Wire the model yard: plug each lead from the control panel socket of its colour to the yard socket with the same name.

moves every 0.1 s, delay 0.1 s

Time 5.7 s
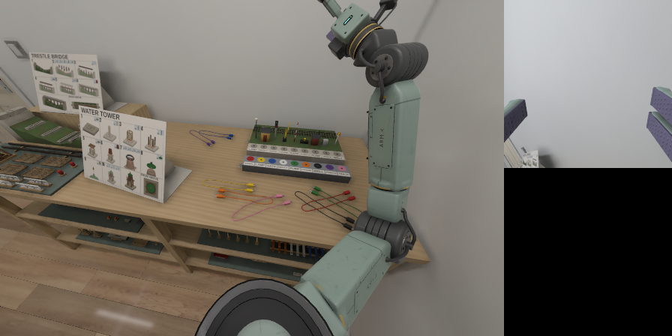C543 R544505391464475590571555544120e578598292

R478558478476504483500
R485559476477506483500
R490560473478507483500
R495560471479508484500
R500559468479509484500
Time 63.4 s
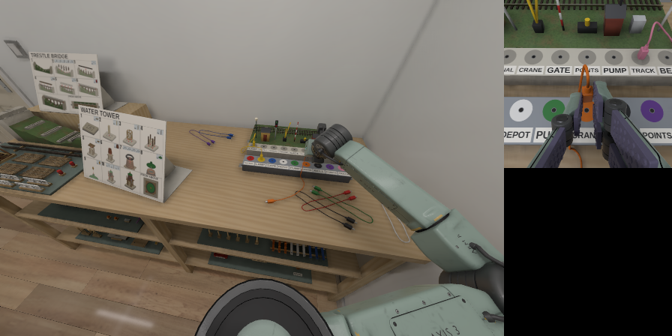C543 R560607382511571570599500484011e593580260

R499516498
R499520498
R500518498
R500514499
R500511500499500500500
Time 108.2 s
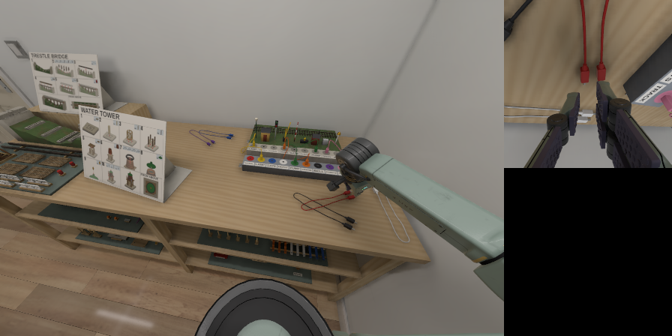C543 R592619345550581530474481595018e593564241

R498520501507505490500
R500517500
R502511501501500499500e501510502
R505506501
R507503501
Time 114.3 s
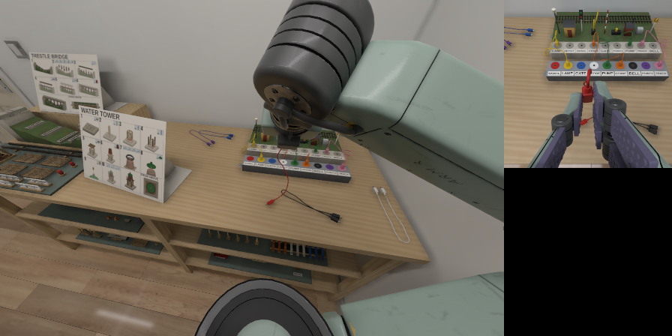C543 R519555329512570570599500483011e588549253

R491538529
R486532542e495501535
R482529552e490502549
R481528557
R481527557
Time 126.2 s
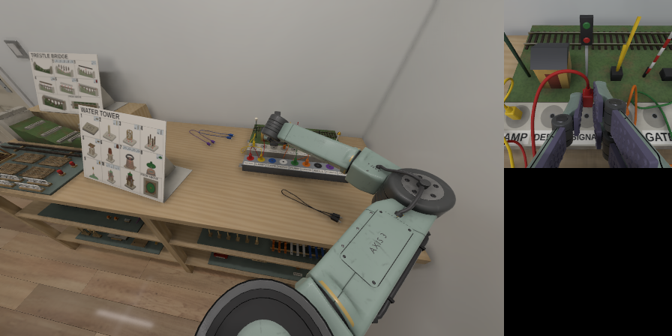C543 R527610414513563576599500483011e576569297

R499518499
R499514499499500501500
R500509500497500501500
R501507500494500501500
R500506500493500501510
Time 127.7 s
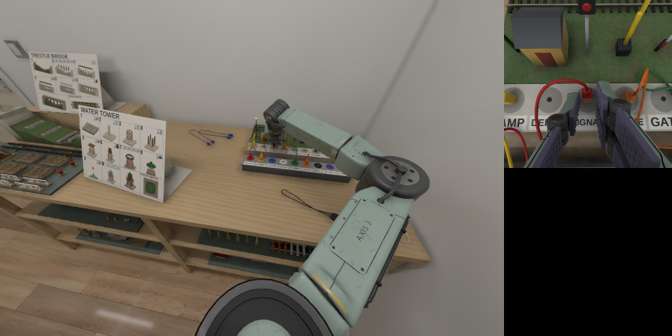C543 R527615414509585552599500483018e570567304

R499495501490500502500
hold
hold
R500500500500500500490
hold
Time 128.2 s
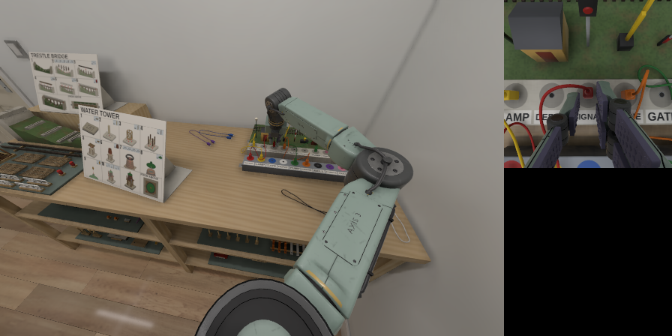C543 R527613414507591542599500483018e565565309

R500500500
hold
R500501500
R500504500
R500508500
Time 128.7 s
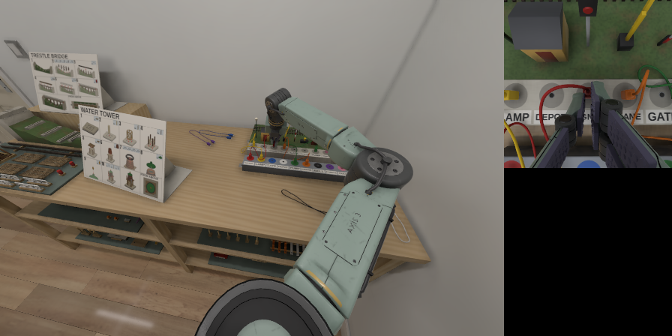C543 R527613414507591541599501483006e565565309

R500511500
R501514500
R501517501
R501519501
R501517501499500500500
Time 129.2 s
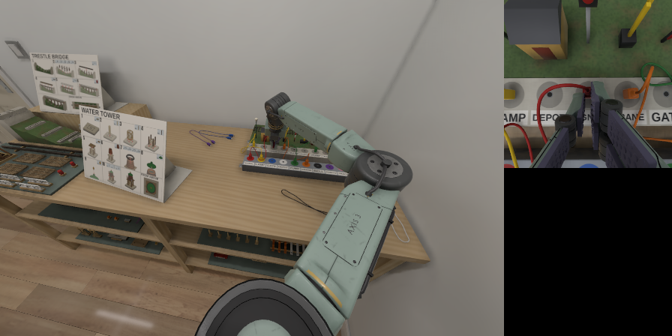C543 R527616414507590543599500483006e565567309

R501515501
R501510501
R500505501
R500504501
hold
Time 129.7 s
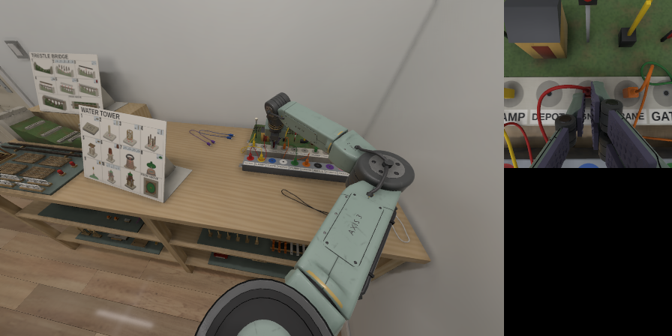C543 R527616414507590543599500483006e566566308

hold
R500503501499500500512
hold
hold
R501502500
R501497498
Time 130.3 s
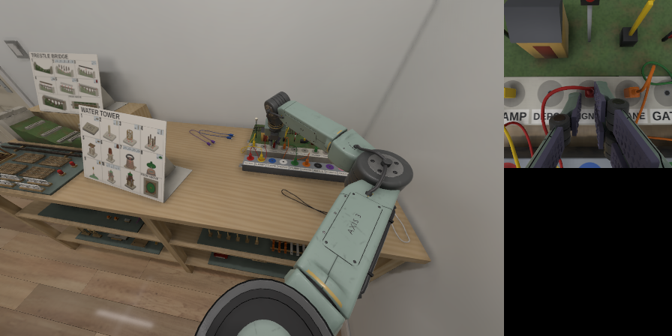C543 R526616414507591542599500483018e565566309

R501489496
R500474492500499500500
R500463486499498500500
R503467476497492500500
R508477466493485501500
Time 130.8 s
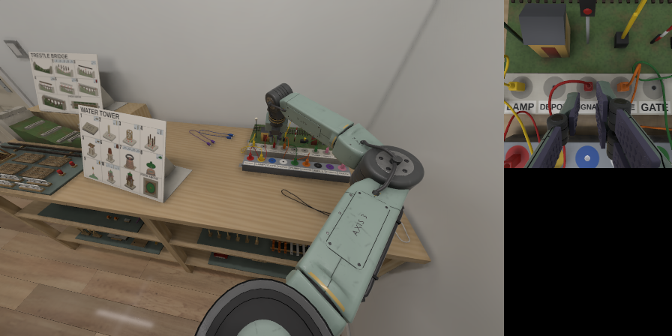C543 R527606410506591541599500484018e566561306

R514489454490478500500
R516495446488473499500
R516499440487470498500
R516501439486469497500
R516507440487470496500
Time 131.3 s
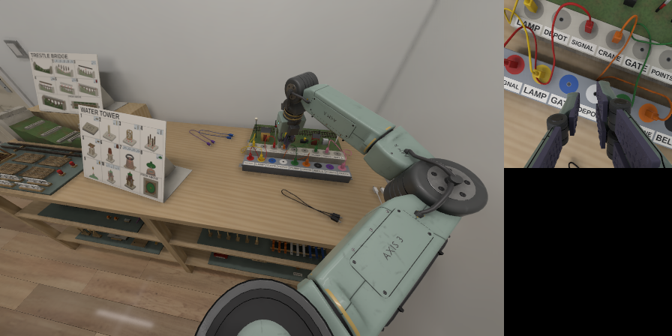C543 R533600386495596526597499524018e577559292

R515516442487471495500
R514527444488472494500
R512535449490474493500
R509534464493482495500
R505528480496490497500
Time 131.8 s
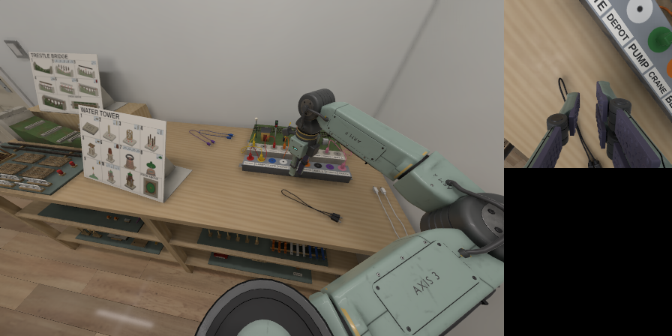C543 R541609357497600504573499568018e586563277

R502519492498495499500
R500512497
R500506499
hold
hold
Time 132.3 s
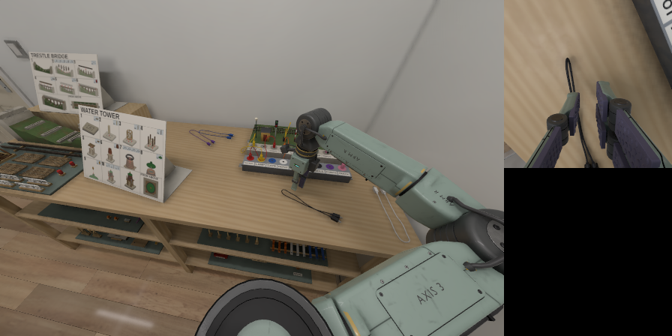C543 R542618351500600501566500575018e588567274

hold
R501502496499498500500
R502504491499496500500
R504509483500494499500
R505513480500492499500
R504516485500494500500
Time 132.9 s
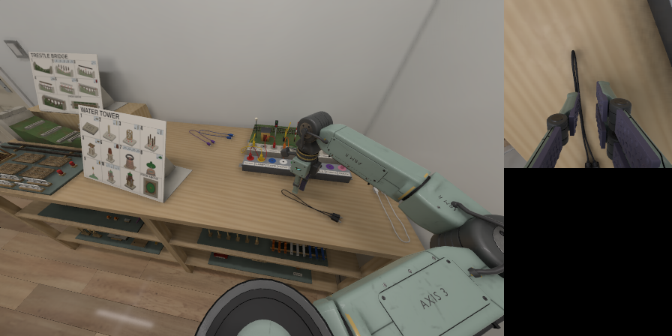C543 R543620347500600500562500578018e589568270

R502516493499497500500
R500511498
R499506500500499500500
R500503500
R501503500
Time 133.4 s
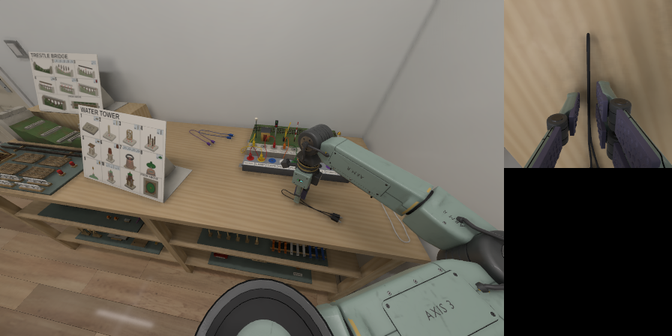C543 R544627343501600499557500582018e591572267

hold
hold
R500500500500500500482
hold
hold
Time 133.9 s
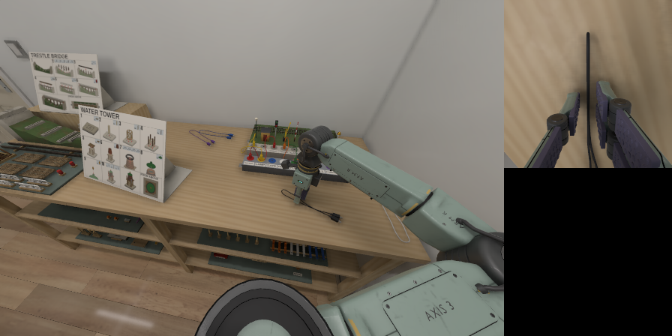C543 R544627343500600500557500582017e591572267

hold
hold
hold
hold
hold
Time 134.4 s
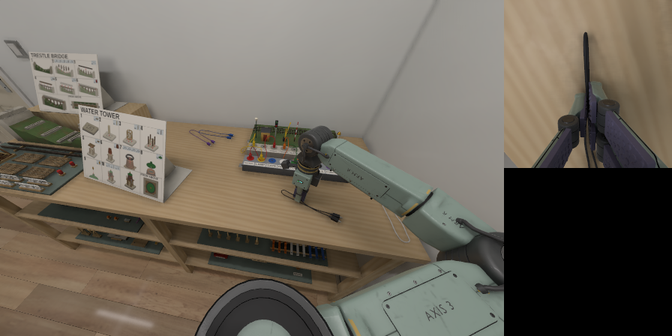C543 R544628343500600500557500582001e591572267

hold
hold
hold
R497500499
R494500497500498500500
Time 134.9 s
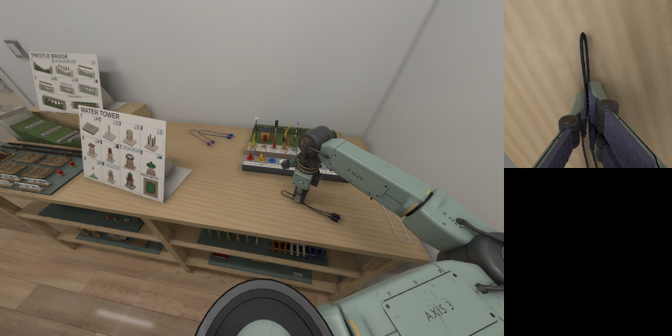C543 R544628343500600500557500582000e591572267

R486499494500494500500
R479499491500491500500
R473500488500489500500
R471501487500488500500
R472500488500488500500
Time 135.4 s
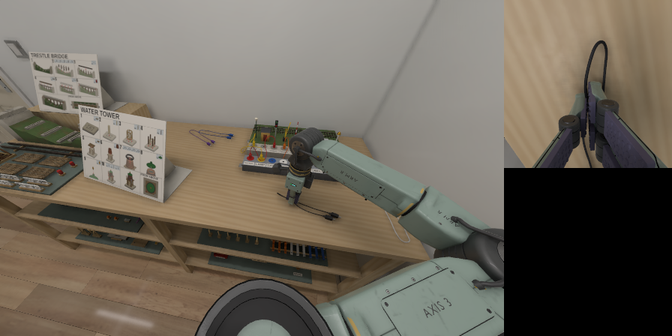C543 R536627340501600500547500588000e590572268

R475500490500489500500
R483500493499493501500
R491500496499496501500
hold
hold
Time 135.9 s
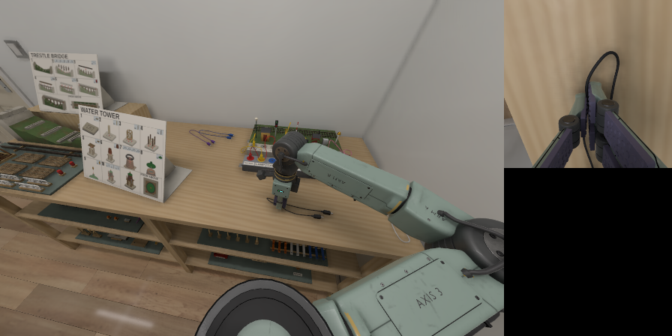C543 R525627335501600500533500594000e589572272

hold
R500500500
hold
hold
hold
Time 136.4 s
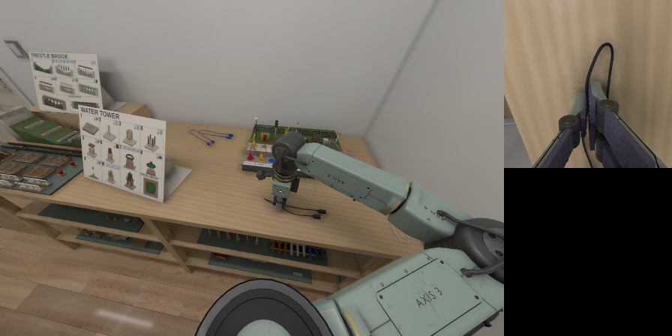C543 R525627335500600499532500595000e589572272

hold
hold
R500500500500500500518
R500499500
hold
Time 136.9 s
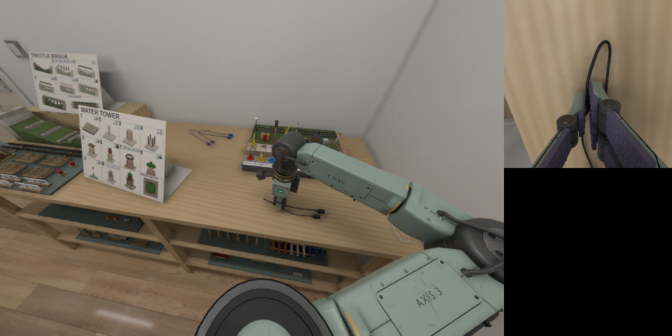C543 R525627335500600499532501595004e589572272

R500498500
R500494500
R500487500
R501475500500500499500e499492501
R504467499500499498500e498484499
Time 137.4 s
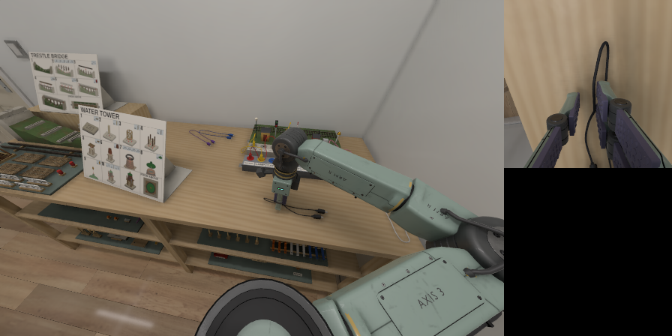C543 R525623335500600499532500595018e589570272

R513473496500497494500
R524484493500495489500e498470487
R536493489501493484500e497464478
R544496486501492480500e498468474
R546498485502491479500
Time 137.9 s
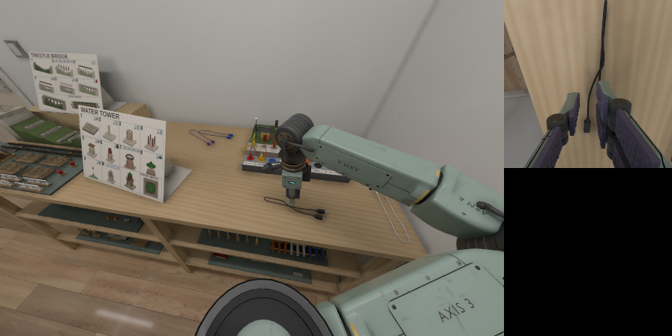C543 R537613331519598502524494597018e588558267

R540499488502493482500
R528500492501495488500
R515500495501497493500
R505500498
hold
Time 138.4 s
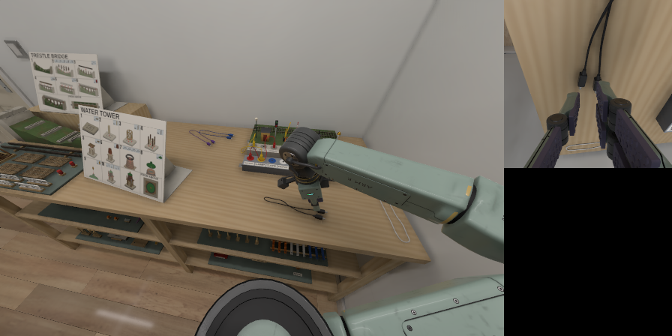C543 R552613327540591507512487598018e588551256

R500500500
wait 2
R500502500500501498500
R500504500501503495500
R501510500501508490500
R501515501502512484500
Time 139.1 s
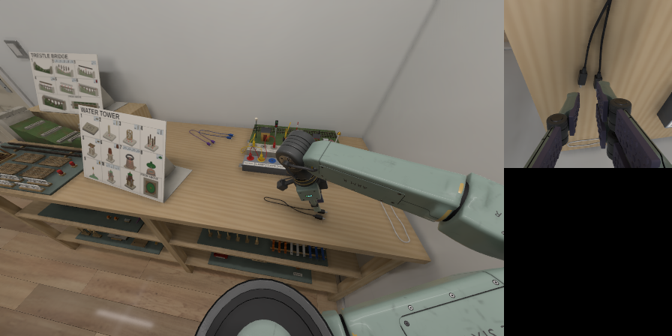C543 R552614327545589507515485598018e588550258

R502519501502515480500
R502520501502515479500
R502519501501513483500
R501517501501508489500
R500514500501504495500
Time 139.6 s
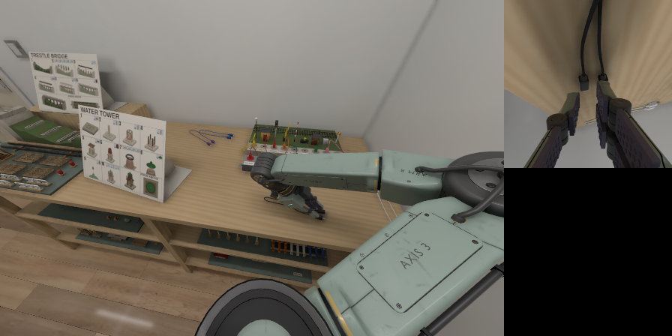C543 R553624327571570494531475592018e579546281

R500512500
R503508499
R505505498
R506503497
R505502498500500500482
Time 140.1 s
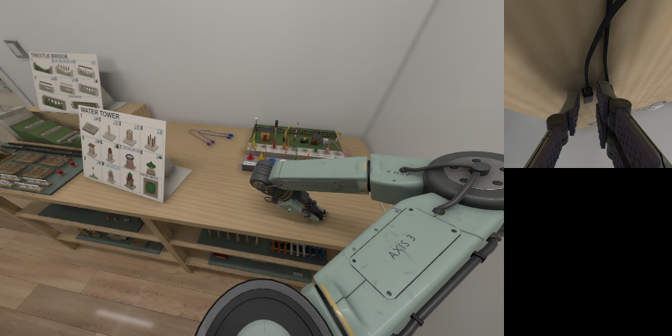C543 R554629327573568493533474591018e578549285

R503501499
hold
hold
hold
R500501499499500501500
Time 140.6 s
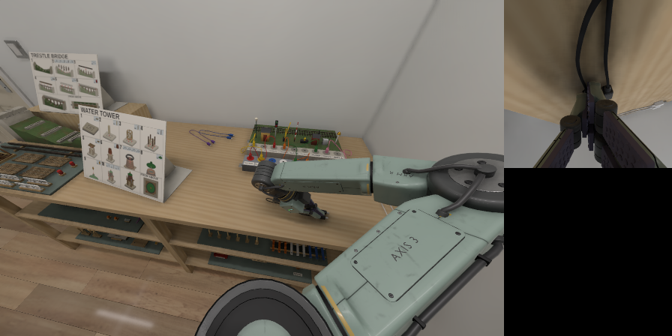C543 R556629326573568494533473591000e578549284

hold
hold
R500502499499500500518
hold
hold
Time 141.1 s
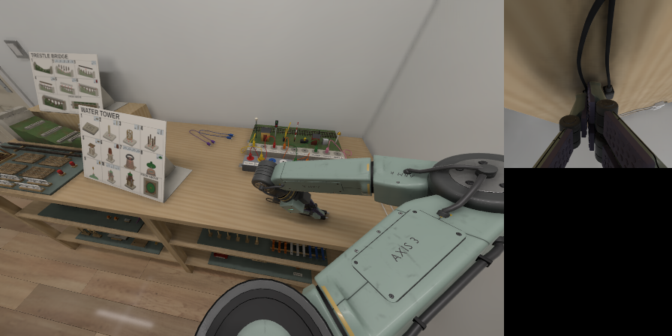C543 R555629326573568493533474591001e579549284

hold
R501501501
hold
hold
hold
R501493501
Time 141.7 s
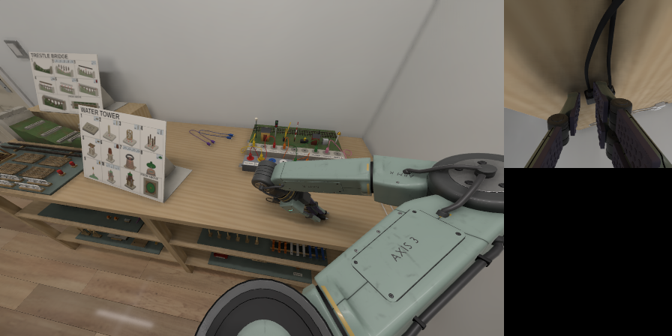C543 R555629326573568493533475591017e578549284

R501483501
R500470500501500501500e500486486
R499462500500499503500e502483479
R498470501500498510500
R497483502500497517500
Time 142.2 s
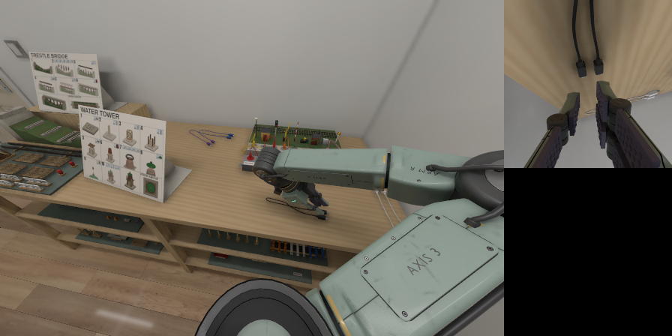C543 R555616326570571494533475591018e579544278

R497494502500496522500
R497497502500496523500
R498498502501497517500
R498499501501498510500
R499500500500499504500
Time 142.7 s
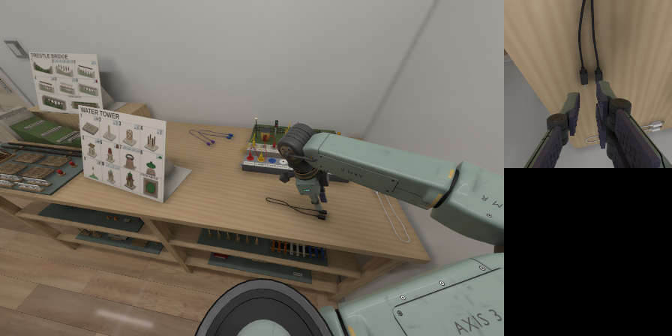C543 R554613327543590498533486593018e586548261

hold
hold
R501503500500501497500
R501507500500500493500
R502514499500500485500
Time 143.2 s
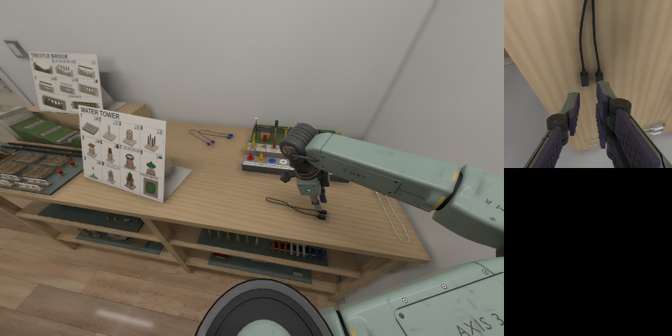C543 R554614327543590498533486593018e587549260

R503521498500501478500
R503523499500501477500
R502522499501501480500
R502520499501500487500
R501517499
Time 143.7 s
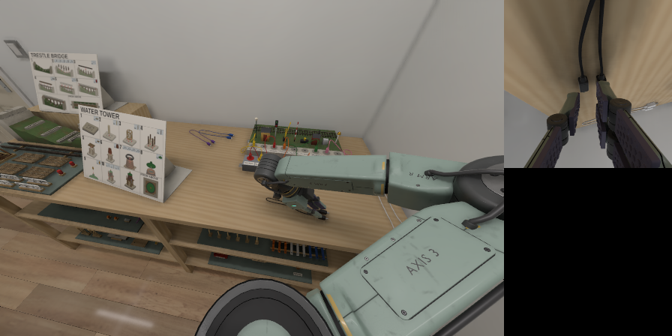C543 R555624327572570498528475593018e580546278

R502511499500500499500
R504506498
R506504498
R506503498500500501482
R504501499
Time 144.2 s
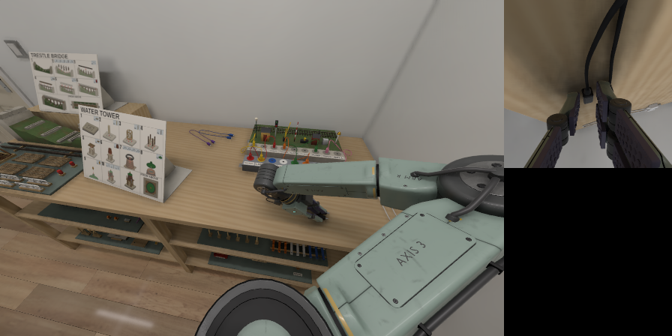C543 R557629326573568498527474593018e579548281

hold
hold
hold
hold
R501502500
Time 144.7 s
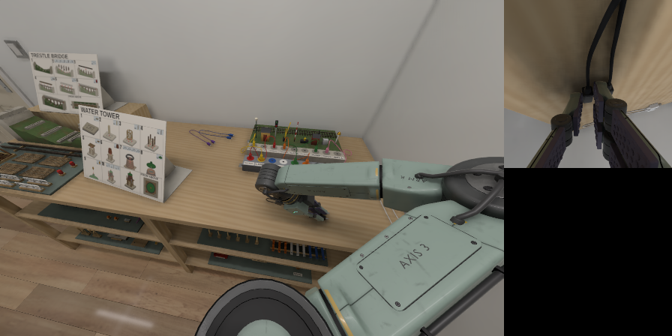C543 R558629326573568498527474593011e580548280

hold
hold
hold
R501495500e500500498
R501485500e500496494
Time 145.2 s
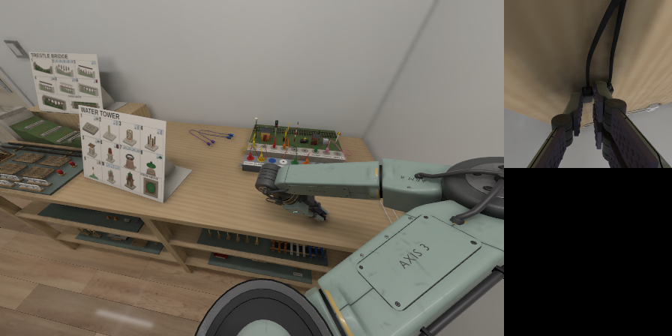C543 R558629326573568498527474593011e580548280

R501468502500501501500
R501457504500503503500
R504459512501507509500
R507469520503510514500
R509480525505513518500
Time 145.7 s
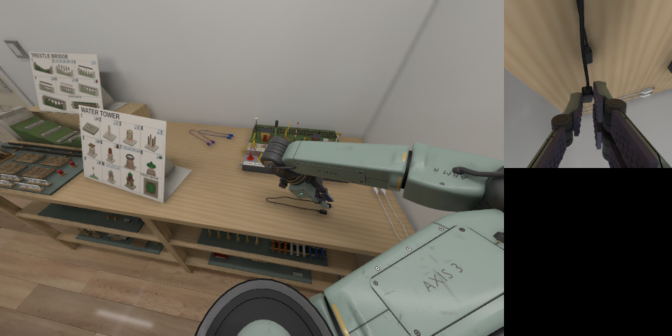C543 R559612329566575494536476590011e580541273

R509484527507515520500
R510486528509516520500
R510487528510515519500
R509487528512516519500
R508487526513516518500
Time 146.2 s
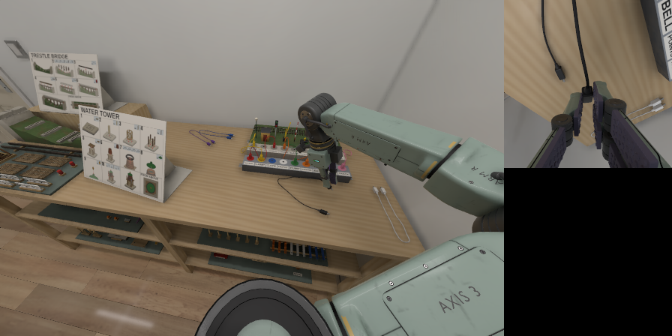C543 R564603343533594492566483573011e584547268

R509487526515517517500
R509488526516518515500
R508490526517518514500
R507492526518518513500
R507496526520518512500
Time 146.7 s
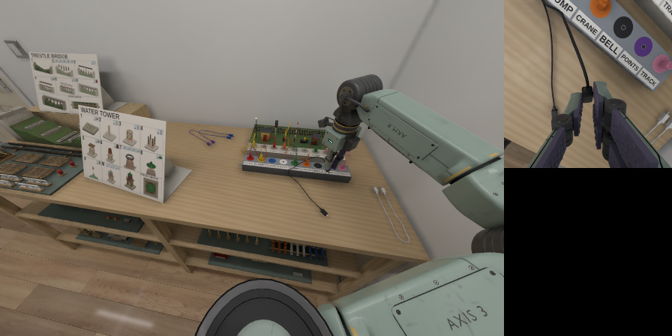C543 R568597357506599513589489545011e588554264

R506499526521518511500
R505502525521518509500
R505502525522519508500e508526484
R505503526522520506500
R504504525522519504500
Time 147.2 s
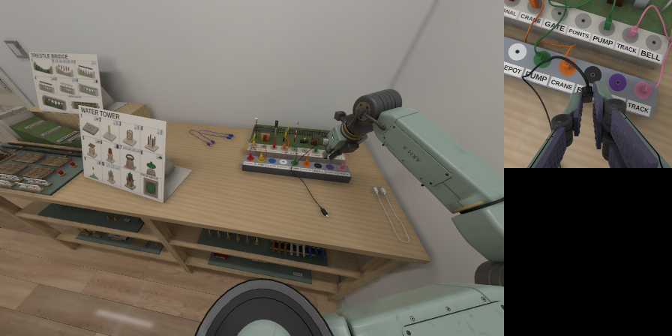C543 R571597371499587548600496509011e592565257

R502505523520517502500
R501508518516514501500
R501517511510508500500
R500525505505504500500
R500521502
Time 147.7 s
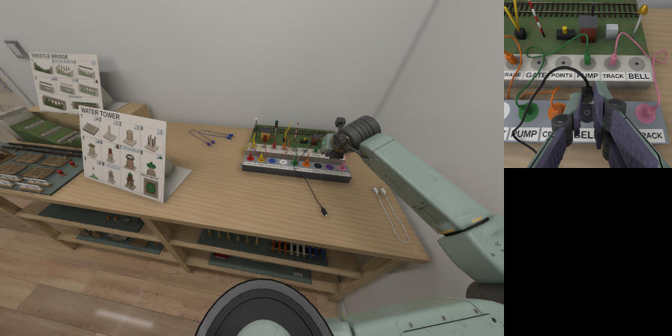C543 R572603380511571569599500484011e594574253

R500514500
R499507500
hold
R500500500
hold
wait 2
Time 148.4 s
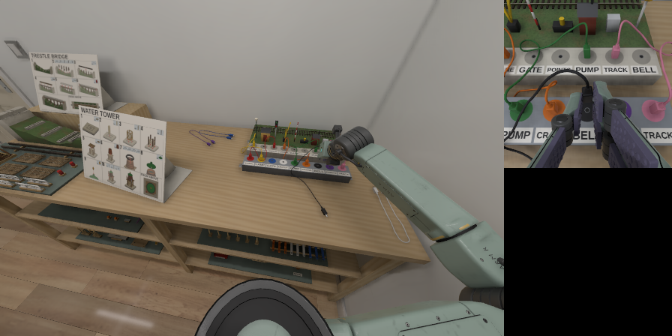C543 R572608380511571569599501484011e594578253

R499507499
R499514498
R500518498
R500517499
R500513499
R500510500
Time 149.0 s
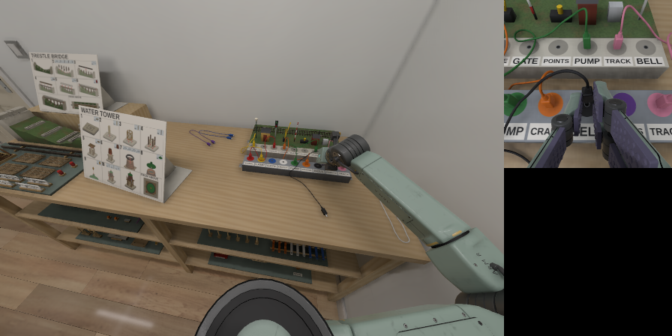C543 R572614380511571569599501484011e594582252

R500509500497500501500
R500509500493500501500
R500511500490500502500
R500513500488500502500
R500513501487500502500
